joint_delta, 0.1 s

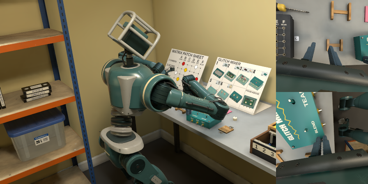R joints 62 24 -72 112 -111 103 166, 374 -47 57, -1 3 -100, -100 -9 0, 8. L joints 93 54 -100 132 -120 74 73, 425 162 114, 45 -9 -89, -18 -98 0, 40. Torso joints 372. Base. Camera -654 -1226 828, 47 80 -37, 84 -53 -9

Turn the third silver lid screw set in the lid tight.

R500500502501500502510493 B500500500
